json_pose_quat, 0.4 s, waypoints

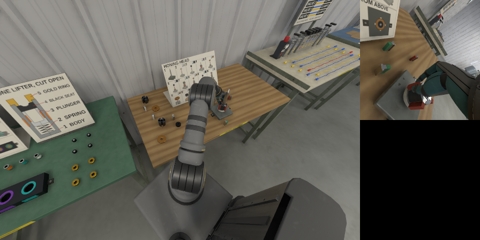R 251 -561 76, -15 -4 -99, -27 -96 7, 1, tips 13 31 105, 13 51 106, 5 37 58. Base. Camera -9 104 732, 42 -43 -80, -72 -70 0
{"arm": {"position": [0.251, -0.561, 0.076], "rotation": [0.028, 0.987, -0.141, -0.070], "gripper": 0.001, "thumb": [0.013, 0.031, 0.105], "index": [0.013, 0.051, 0.106], "middle": [0.005, 0.037, 0.058]}, "base": [0.000, 0.000, 0.000]}

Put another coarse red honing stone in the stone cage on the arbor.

{"arm": {"position": [0.252, -0.561, 0.079], "gripper": 0.013, "thumb": [0.013, 0.020, 0.105], "index": [0.013, 0.059, 0.106], "middle": [0.005, 0.037, 0.059]}}
